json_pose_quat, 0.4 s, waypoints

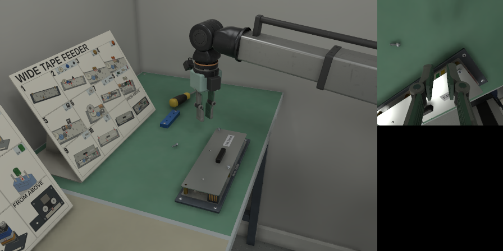R 846 -171 89, 0 0 -100, -59 -81 0, 19. Base. Camera 578 673 561, 30 -81 -50, -94 -35 0
{"arm": {"position": [0.846, -0.171, 0.089], "rotation": [0.001, -0.950, 0.311, -0.001], "gripper": 0.019}, "base": [0.000, 0.000, 0.000]}

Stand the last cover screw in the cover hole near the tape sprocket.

{"arm": {"position": [0.866, -0.155, 0.089], "rotation": [0.001, -0.998, 0.063, 0.000]}}
